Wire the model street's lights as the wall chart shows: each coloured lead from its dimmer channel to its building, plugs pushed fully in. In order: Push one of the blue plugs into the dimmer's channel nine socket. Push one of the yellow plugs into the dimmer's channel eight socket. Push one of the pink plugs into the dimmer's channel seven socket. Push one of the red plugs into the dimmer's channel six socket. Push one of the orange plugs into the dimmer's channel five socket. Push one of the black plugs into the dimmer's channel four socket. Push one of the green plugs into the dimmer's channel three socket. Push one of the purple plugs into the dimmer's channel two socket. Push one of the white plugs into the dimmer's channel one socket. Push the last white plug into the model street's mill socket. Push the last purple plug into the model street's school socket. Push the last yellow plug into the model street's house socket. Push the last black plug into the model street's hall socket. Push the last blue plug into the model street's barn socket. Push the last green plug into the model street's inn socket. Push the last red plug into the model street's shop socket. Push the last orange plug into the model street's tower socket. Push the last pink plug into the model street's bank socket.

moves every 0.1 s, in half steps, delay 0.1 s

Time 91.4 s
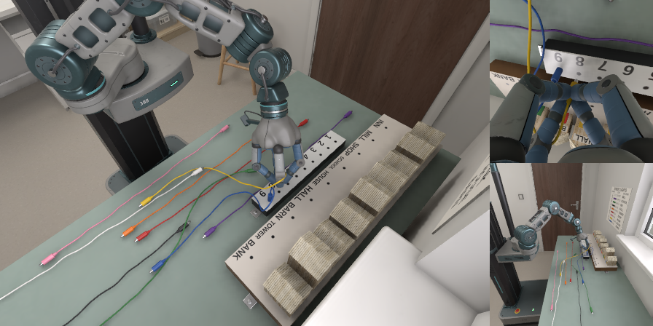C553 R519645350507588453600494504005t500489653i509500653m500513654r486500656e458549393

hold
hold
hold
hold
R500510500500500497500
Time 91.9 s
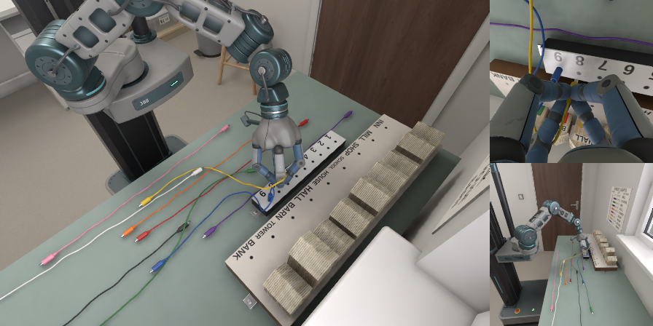C553 R519645350507588453600494504005t500489653i509500653m500513654r486500656e458549393

R500518500
R500518500
R500514500
R500512500
R500514500
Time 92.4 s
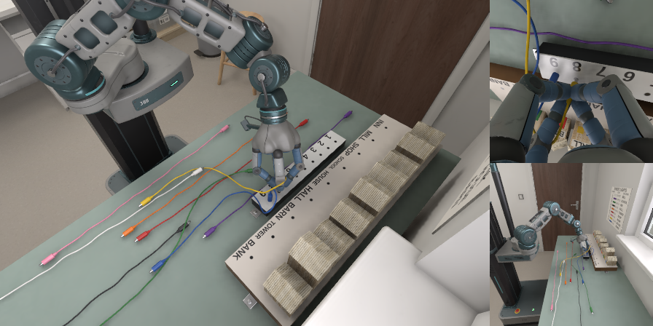C553 R519649350508588453600492504005t500489653i509500653m500513654r485500656e459550393

R499516501
R499518501
R499520501
R500524500501498501500
R500520500
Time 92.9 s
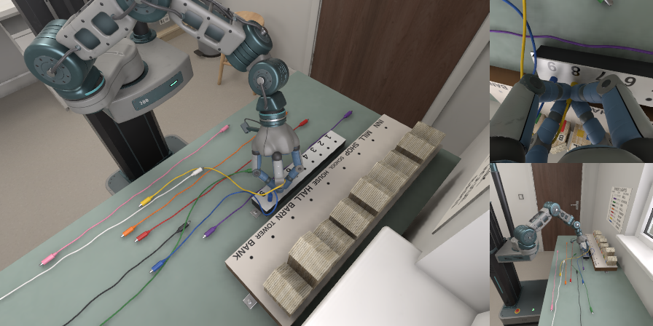C553 R519651350509588453600492504004t500489653i509500652m500513654r485500656e460552393

hold
R500512500
R500506500
R500500500
R500496500
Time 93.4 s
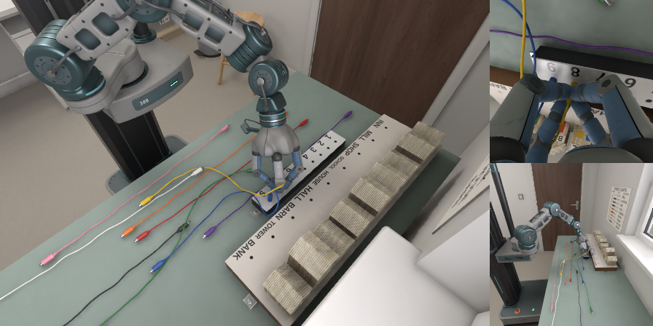C553 R519651350509588453600492504004t500489653i509500652m500513654r485500656e460551393

R500496500
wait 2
Rt500511493i481500487m500477485r527500482
Rt500502498i494500496m500490494r514500492
R501494501t500491503i509500503m500505501r497500500
Rt500488504i514500505m500511503r491500502
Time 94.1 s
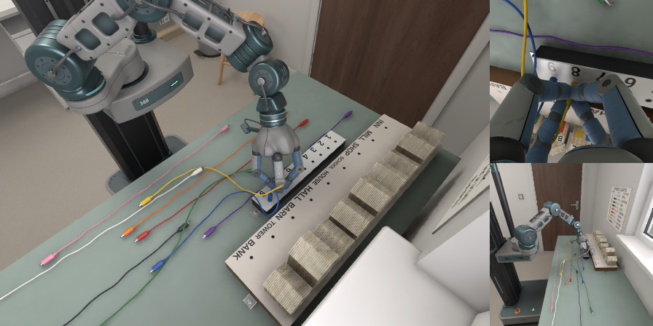C553 R519651350509588453600493504009t500487654i511500653m500514655r485500656e459551392

Rt500488504i515500505m500511503r490500502
Rt500494502i509500503r491500502
Rt500499501i503500501m500503501r494500501
Rt500501500
Rm500499500r498500500
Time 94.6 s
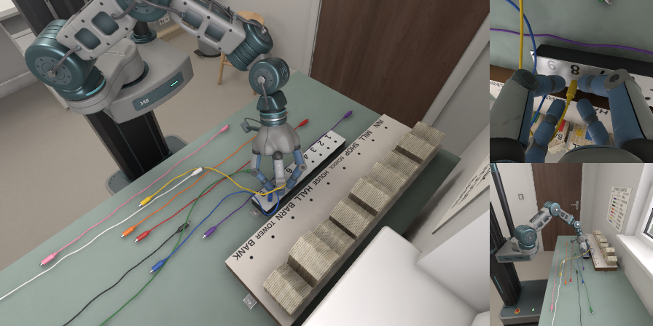C553 R519650350509588453600492504029t500476658i524500658m500524658r474500658e459551393

hold
Rr500500499
Rr501500500
R499498499r502500500
R499496499r502500500
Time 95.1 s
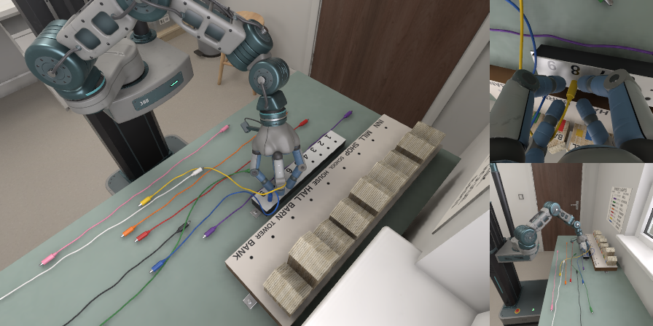C553 R519650350509588453600493504028t500477658i524500658m500523658r474500658e459551392

R500490500
R500482500
R497474503r501500500
R492468509
R485460516
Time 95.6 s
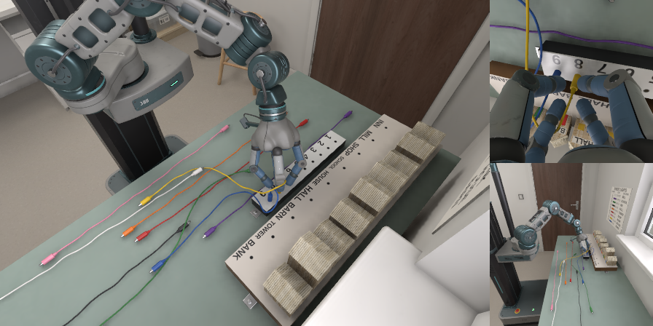C553 R519645350509588453600492504028t500477658i524500658m500523658r476500657e457547393

R479450524
R476452527503506500500t500503499i496500499m500496499r503500499
R476468527508516503500t500507497i490500496m500490496r509500496
R473478527512526505500t500503499i495500498m500496498r504500498
R471480531514530506500t500505498i492500496m500492496r508500496e493498504
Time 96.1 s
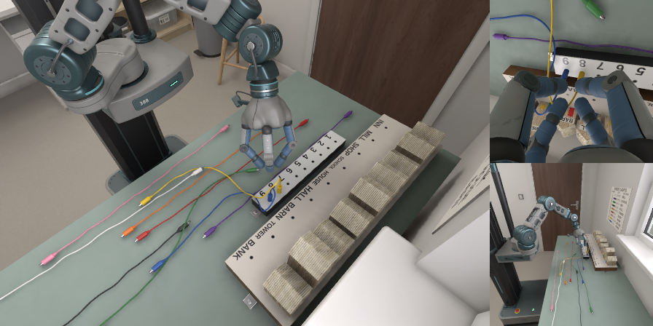C553 R512634358503590457600494494016t500482656i518500655m500517655r482500655e451540396

R467482535515534505500t500499501i501500501m500501501r499500501
R465490536517534504500t500502499i496500499m500496499r503500499
R464496538518534502500t500496502i505500503m500506503r495500503
R461500537518534502500
R461502537517534501500i505500502
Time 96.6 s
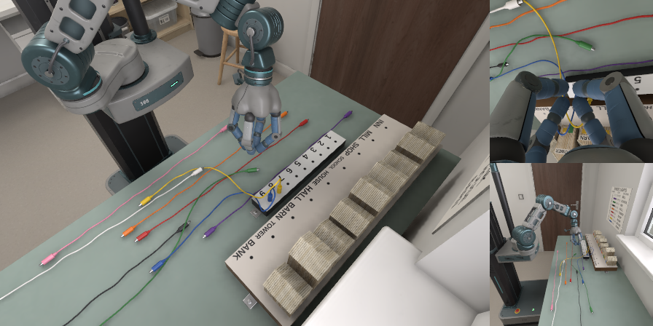C553 R502632368490596473593500463019t500480657i518500657m500518656r481500656e446539395

R461504537518536500500
R461504537518536500500
R461502537517534498500
R460504539517534495500
R460504539519534494500
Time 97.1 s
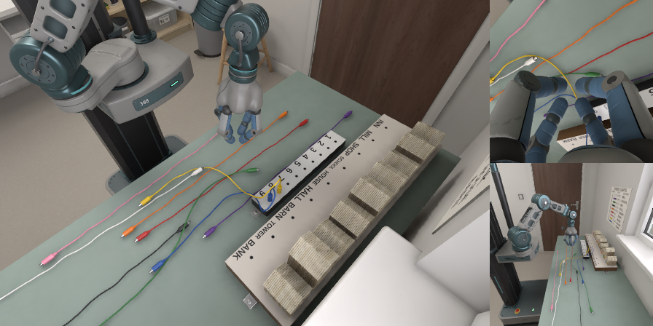C553 R491633379485599491576505436023t500479657i521500657m500521657r480500657e437537394

R458502537519534494500
R460502539519534494500
R460504539517534492500e448492501
R460504539516534491500
R457504539516536491500
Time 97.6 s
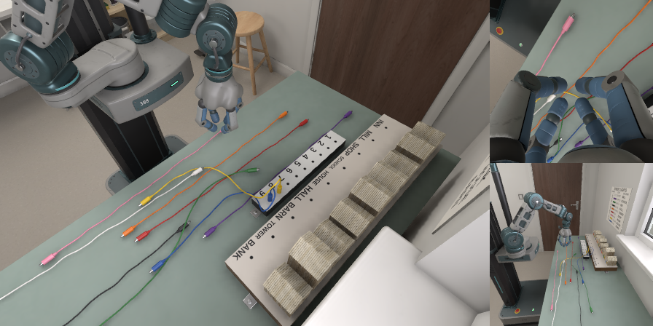C553 R480633390492599509553511416023t500479657i521500657m500521657r480500657e423534394

R460502539518536490500
R461506537516534488500
R465510536513534488500e454478509
R476520530513534488500e469480501
R490534519512534487500e486494496
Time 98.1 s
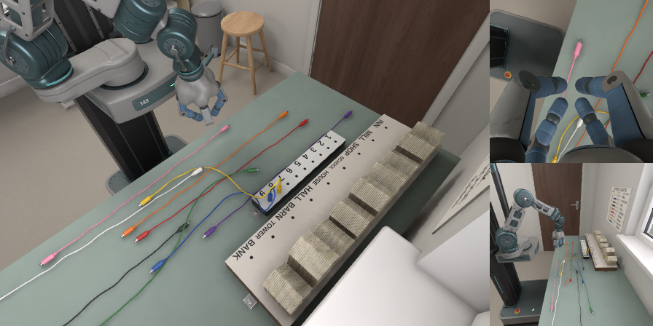C553 R471636400508597521526519405023t500479657i521500657m500521657r480500657e411529397

R499540514511530488500
R504538510509526489500
R504530507505520490500
R504522504502514493500e509500495
R503516503502510496500
